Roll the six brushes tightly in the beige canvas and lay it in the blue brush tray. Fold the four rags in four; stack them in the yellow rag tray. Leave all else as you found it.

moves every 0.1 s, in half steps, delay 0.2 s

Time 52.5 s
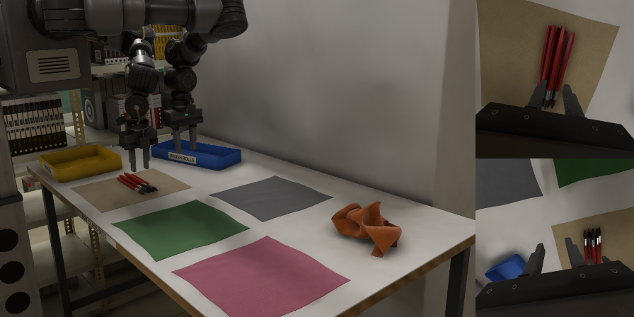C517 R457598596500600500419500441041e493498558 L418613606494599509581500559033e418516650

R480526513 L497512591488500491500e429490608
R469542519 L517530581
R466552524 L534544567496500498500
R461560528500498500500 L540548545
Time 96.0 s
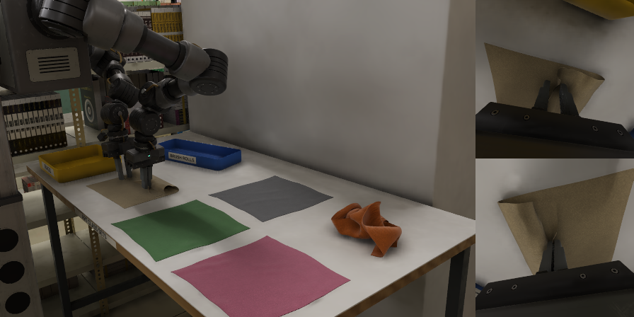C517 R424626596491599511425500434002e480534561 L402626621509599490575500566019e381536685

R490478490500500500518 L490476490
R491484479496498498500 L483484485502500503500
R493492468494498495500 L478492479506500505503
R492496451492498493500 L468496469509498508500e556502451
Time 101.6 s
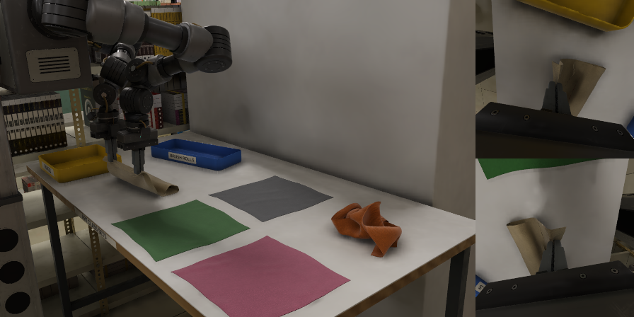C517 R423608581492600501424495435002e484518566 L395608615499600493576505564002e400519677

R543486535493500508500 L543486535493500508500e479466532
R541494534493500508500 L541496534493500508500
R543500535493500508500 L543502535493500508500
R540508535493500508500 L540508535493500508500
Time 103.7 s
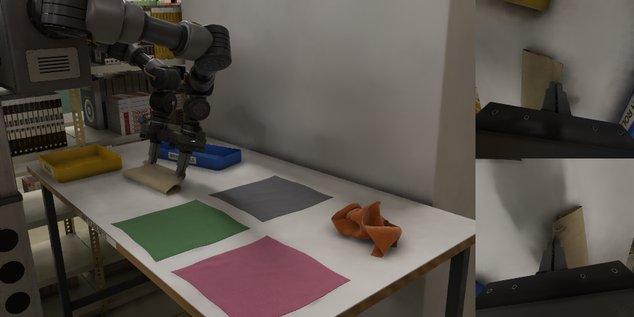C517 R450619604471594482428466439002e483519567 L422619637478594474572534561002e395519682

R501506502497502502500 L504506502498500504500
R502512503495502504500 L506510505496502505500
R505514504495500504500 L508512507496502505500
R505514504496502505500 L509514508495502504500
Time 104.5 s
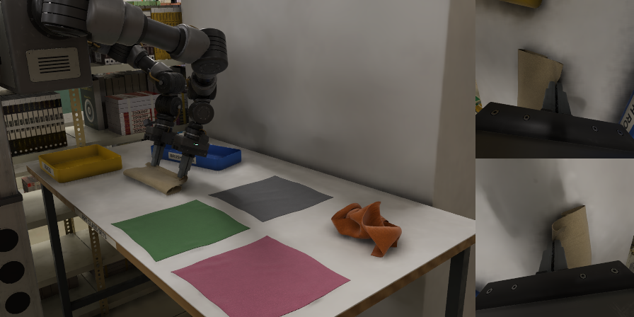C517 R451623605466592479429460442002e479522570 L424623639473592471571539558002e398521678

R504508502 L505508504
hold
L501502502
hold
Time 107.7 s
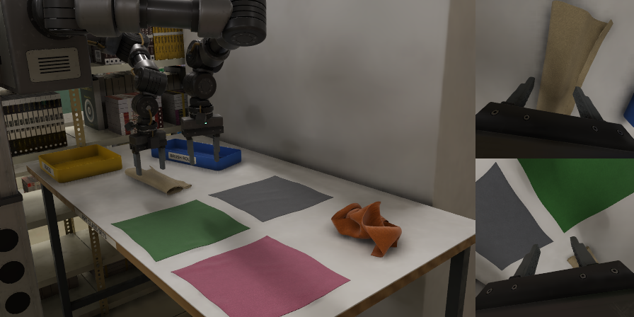C517 R473598565500600500404500472060e504501521 L426619613500600500577500563076e409521664

L500510500
L497516500500500500497
L497522500
L499526498
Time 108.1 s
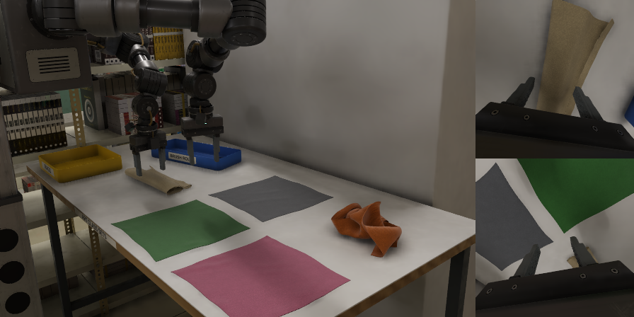C517 R473598565500600500404500472060e504501521 L426620613500600500577500564076e409521664

L499528498499500498497
L499524498
L497518500
L501510502500500500497
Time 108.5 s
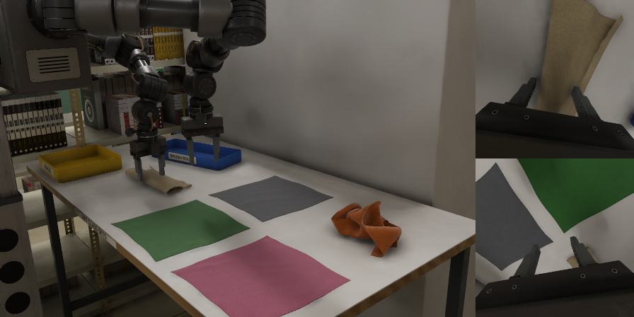C517 R473598565500600500404500472060e504501521 L425624613500600500577500563070e408525663

L503506500
L505502504500500500497
L505500504
L506498505500498500497
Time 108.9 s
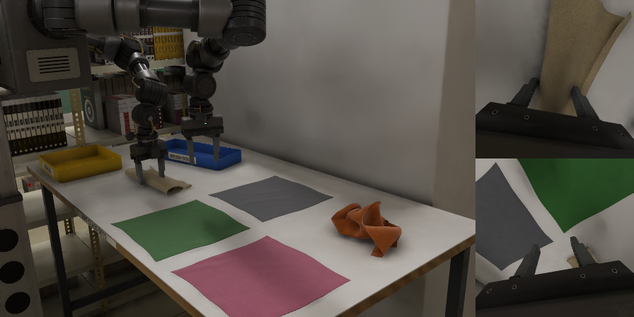C517 R473598565500600500404500472060e504501521 L426627613500600500577500563067e408527663

L506500505
L506500505500500500497
L505500504
L505498504500500500497
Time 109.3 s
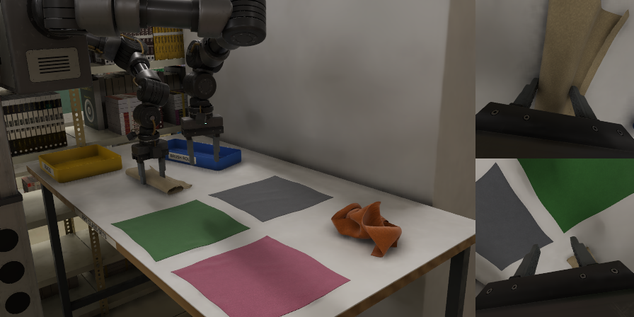C517 R473598565500600500404500472060e504501521 L427627614500600500577500564061e407527663

L505500504
L504500505500500500497
L502500503
L501500502500500500497
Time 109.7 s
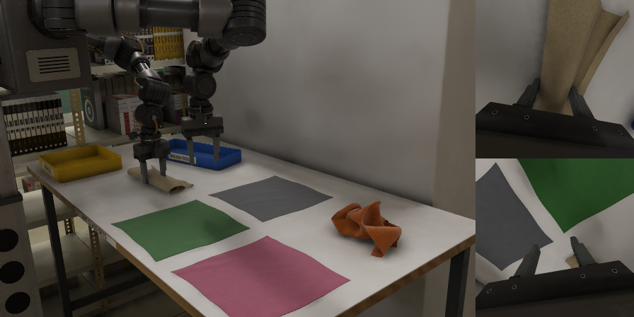C517 R473598565500600500404500472060e504501521 L428627614500600500577500564056e408526663

L501500502
L500500500500500500497
hold
hold
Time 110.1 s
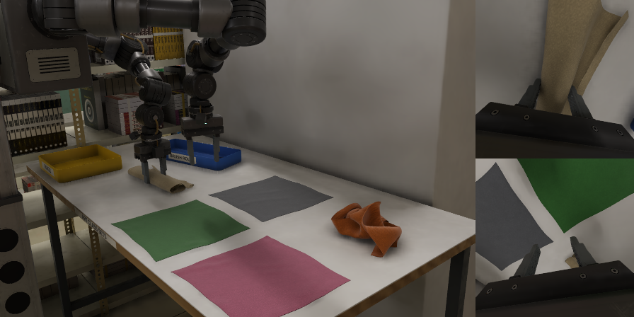C517 R473598565500600500404500472060e504501521 L428627615500600500577500564051e407526663

hold
L500494500
L500486500
L501478502
L501474502e508476504
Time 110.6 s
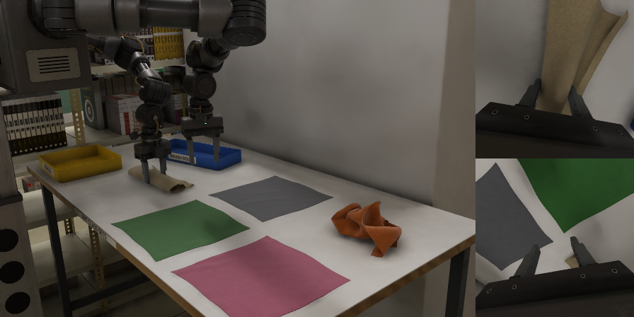C517 R473598565500600500404500472060e504501521 L428626615500600500577500564051e408526663

L501470502
L501470502
L504470505
L503474508
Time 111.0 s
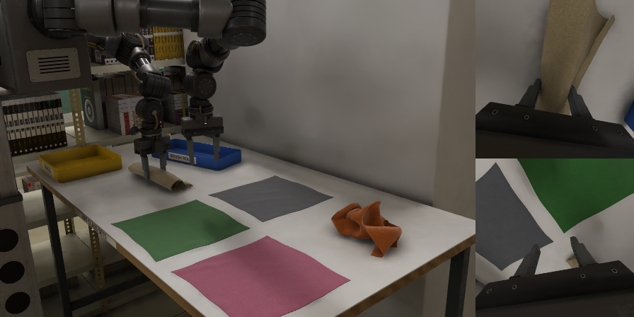C517 R473598565500600500404500472060e504501521 L428622615500600500577500564051e409522664

L503474508
L505474509500498500500
L505474509
L507474509500498500500
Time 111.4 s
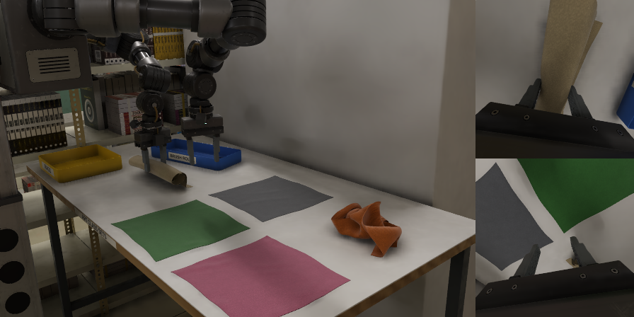C517 R473598565500600500404500472060e504501521 L429617616500600500577500564051e409518666

L509474511500498500500
L507476512501496502497
L507476512
L507478512500498500500
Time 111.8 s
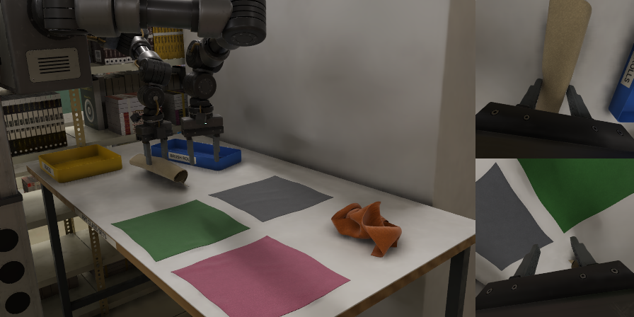C517 R473598565500600500404500472060e504501521 L431612618501600500576500565049e409514668

L506482511499498498497
L502490506
L501496502500500500497
hold
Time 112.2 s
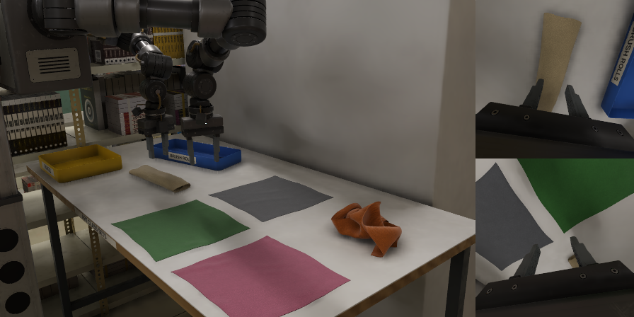C517 R473598565500600500404500472060e504501521 L432607621500600500575500566043e409511670

L500500500500500500497
hold
L500500500500500500497
hold
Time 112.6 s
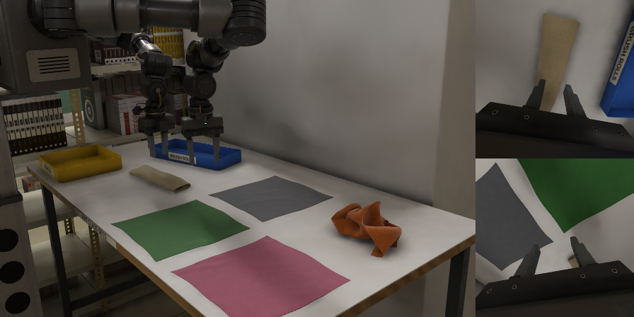C517 R473598565500600500404500472060e504501521 L432607621500600500575500566037e409511670

L500500500500500500497
hold
L500500500500500500497
hold
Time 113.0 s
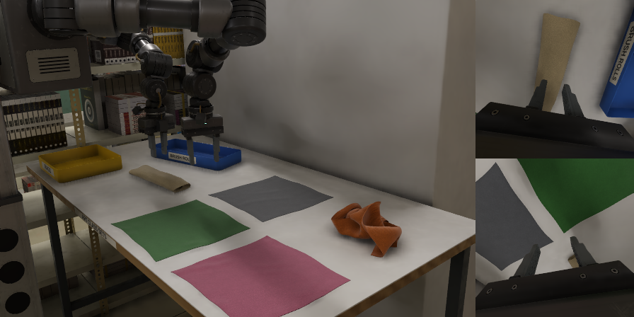C517 R473598565500600500404500472060e504501521 L432607621500600500575500566031e409511670

L500500500500500500497
hold
L500500500500500500497
hold
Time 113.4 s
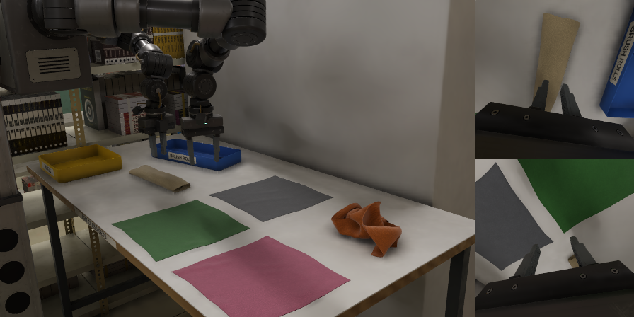C517 R473598565500600500404500472060e504501521 L432607621500600500575500566025e409511670

L497500500500500500497
hold
L500498500500500500497
hold
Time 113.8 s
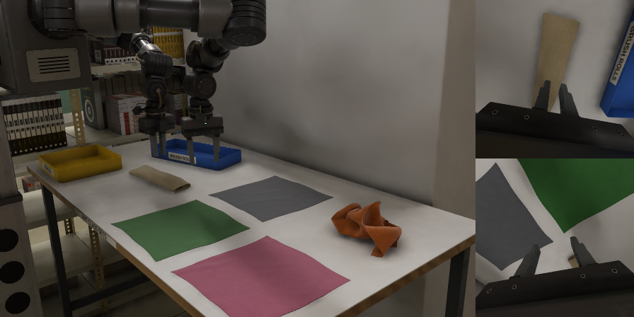C517 R473598565500600500404500472060e504501521 L432607621500600500575500566019e409511670

L500500500500500500497
hold
L500500500500500500497
hold
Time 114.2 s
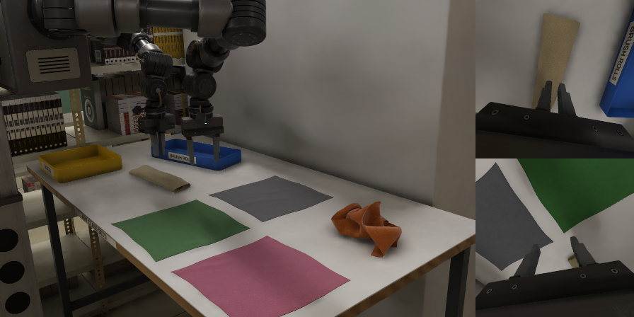C517 R473598565500600500404500472060e504501521 L432607621500600500575500566013e409511670

L500500500500500500497
hold
L500500500500500500497
R498502504503498500503
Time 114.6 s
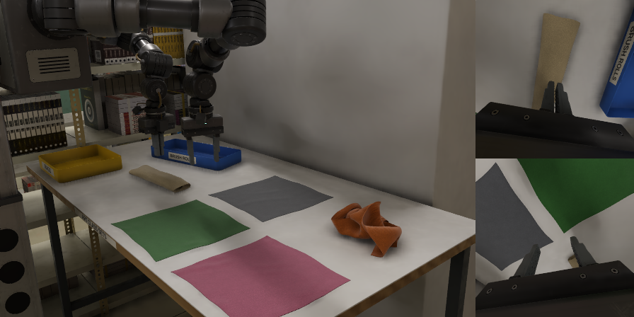C517 R473598565500600500404500472060e504501521 L432607621500600500575500566004e409511670

R493506511508496504500
R486510518516492508504
R481514528524490512500
R476518531530488512505
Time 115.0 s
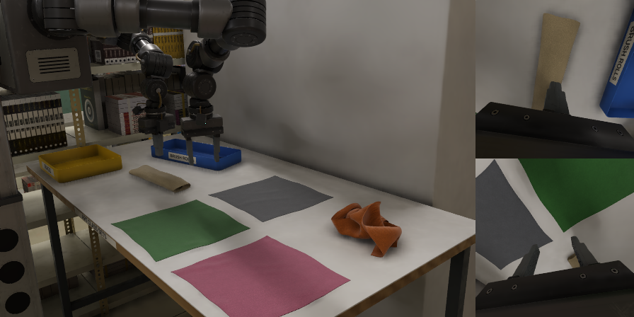C517 R473598566499600502405500470063e504501521 L432607621500600500575500566000e409511670

R477518533531488514500
R477518533531488514504
R477518533531488514500
R476518534531486514504
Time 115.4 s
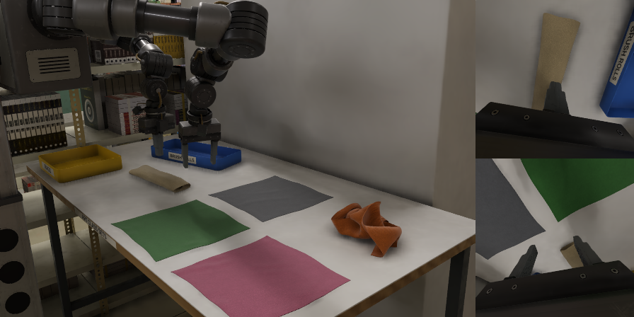C517 R469602572491598519407498463072e504508511 L432607621500600500575500566000e409511670

R476518534531486514500
R476518534531486514505
R476518534531488514500
R477518533530488512504
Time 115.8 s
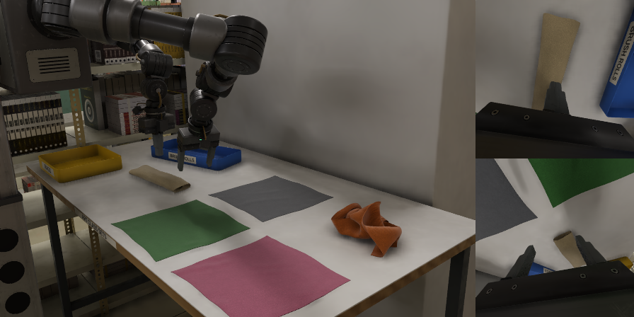C517 R464605578479591537411498454080e501515502 L432607621500600500575500566000e409511670

R477518533530488512500e487532487
R476518534531488514505e487534493
R476518534531488514500e485538497
R477518533531486514504e483544501
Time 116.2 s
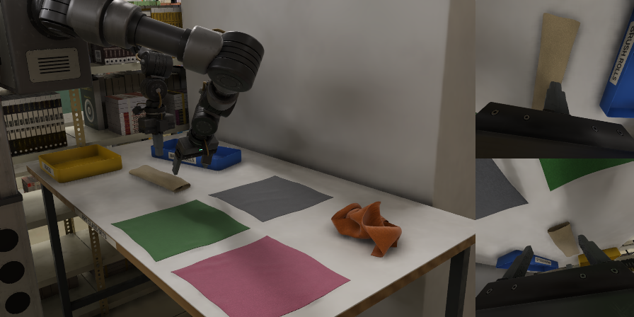C517 R460609585468580551415500447089e498523497 L432607621500600500575500566000e409511670

R477518533530486512500
R479516529527488512500
R483512523520492510500
R489508516513496507500
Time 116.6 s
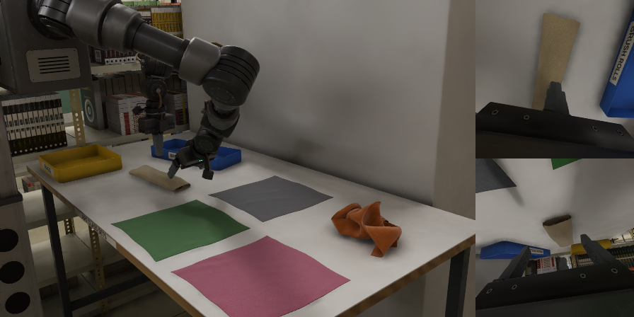C517 R456613592456564563420505440098e495531498 L432607621500600500575500566000e409511670

hold
R497502502503500500503
hold
hold
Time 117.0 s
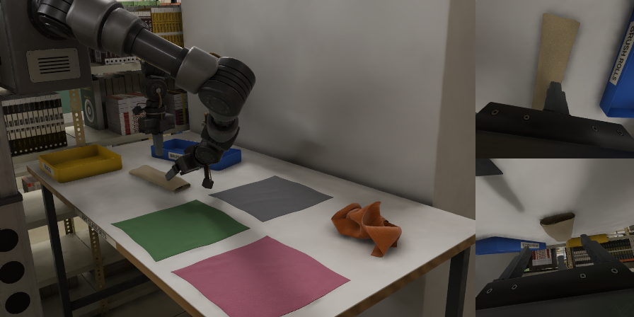C517 R453615595450555567423507437098e493536499 L432607621500600500575500566000e409511670

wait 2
L499504498500500500513
L498510497500500500535
L498518494
L498520494500500500540
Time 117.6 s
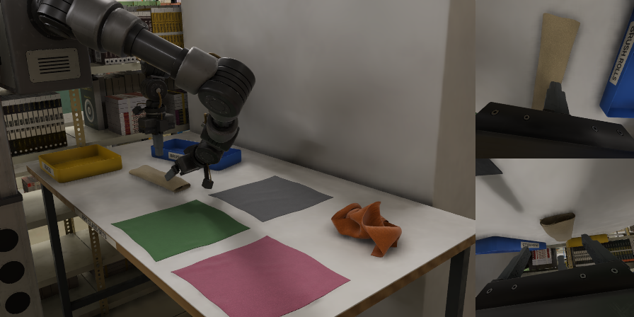C517 R453615595451555568423508437101e493536499 L432607621500600500575500566000e409511670

L499522493500500500540
L499522493500500500540
L499522493500500500540
L498522494500500500540
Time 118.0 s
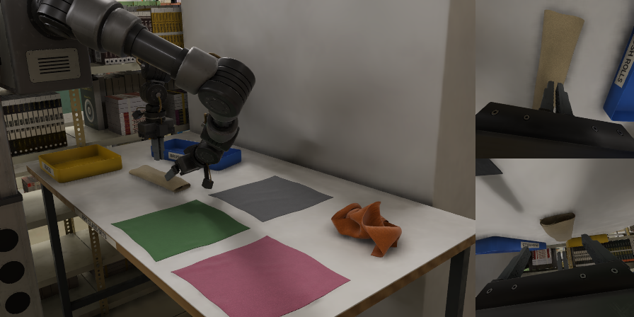C517 R453615595451555568423508437101e493536499 L432611620500600500575500566013e409514668

L498518494500500500540
L499514496500500500532
L500512497
L499516498
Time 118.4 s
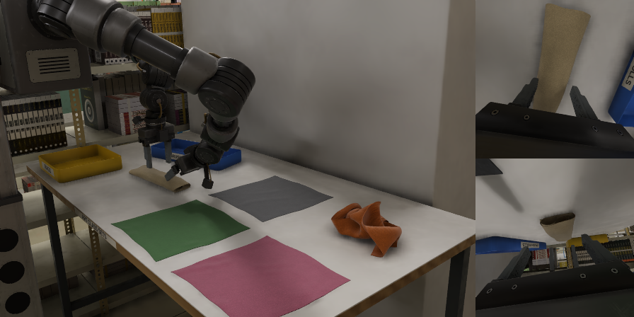C517 R453615595451555567423508437101e493536499 L432615618500600500575500566078e409518666

L499522498
L497526500
L500528500
L499528498
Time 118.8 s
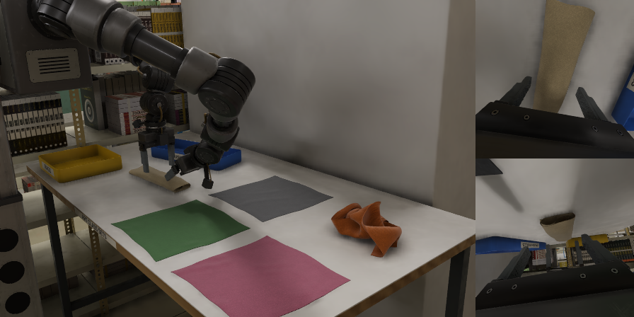C517 R453615595451555568423508437101e493536499 L432618618500600500575500566088e408520666

L499528498
L499526498
L499522498
L499516498
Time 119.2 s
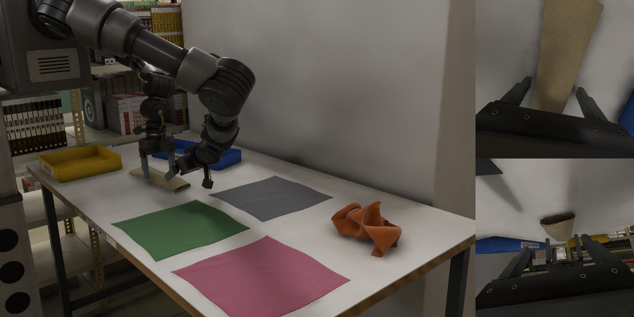C517 R453615595451555567423508437101e493536499 L432624618500600500575500566088e408524665

L500508500
hold
hold
L500500500500500500492
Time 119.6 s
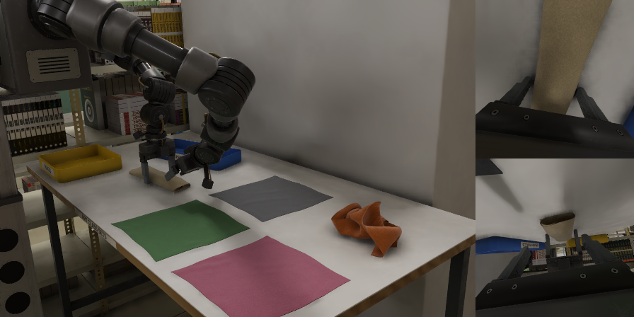C517 R453615595451555568423508437101e493536499 L431627617500600500575500566088e407526664

hold
hold
hold
L500500500500500500492
hold
